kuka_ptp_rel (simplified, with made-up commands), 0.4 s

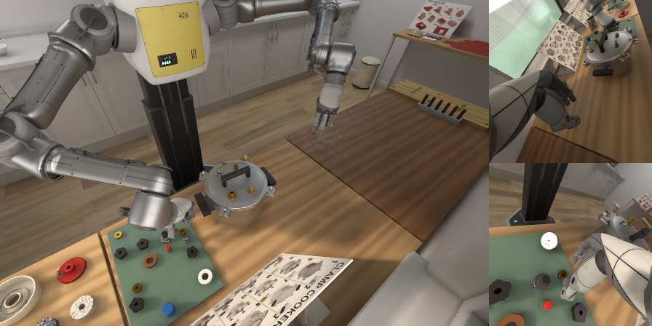R joints 48 56 -61 96 101 -75 -84, 551 -271 51, 6 -9 -99, -55 83 -11, 19, tips 16 26 122, 17 76 124, 6 47 80, -11 44 72. L joints 71 80 -82 119 89 -35 -2, 603 270 232, 0 0 -100, -57 82 0, 32, tips 15 -27 135, 26 -74 136, 7 -75 136, -11 -43 71. Torso joints 801. Base. Camera 956 -342 703, -55 44 -71, 61 79 2

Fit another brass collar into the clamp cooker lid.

R: PTP_REL {A1 -1.55, A2 -2.49, A3 -0.81, A4 -3.51, A5 -1.77, A6 1.25, A7 -2.25}
R: GRIP(13.2)
R: SET_thumb({thumb_x 1.0, thumb_y 5.1, thumb_z 0.0})
R: SET_index({index_x 1.0, index_y -6.0, index_z 0.1})
L: PTP_REL {A1 -0.02, A2 0.05, A3 0.00, A4 0.06, A5 -0.05, A6 0.03, A7 0.03}
L: GRIP(31.6)
